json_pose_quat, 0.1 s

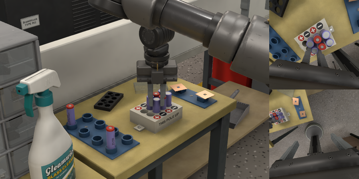R 376 -88 310, 0 0 -100, 0 -100 0, 110. L 492 198 77, -1 0 -100, -67 -74 0, 21. Camera -281 972 681, 66 -59 -46, -67 -74 -2
{"right": {"position": [0.376, -0.088, 0.310], "rotation": [0.000, -1.000, 0.000, 0.000], "gripper": 0.110}, "left": {"position": [0.492, 0.198, 0.077], "rotation": [0.000, -0.933, 0.360, 0.003], "gripper": 0.021}}

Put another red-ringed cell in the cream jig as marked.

{"right": {"position": [0.376, -0.088, 0.309], "rotation": [0.000, -1.000, 0.001, 0.000]}, "left": {"position": [0.492, 0.198, 0.075], "gripper": 0.032}}
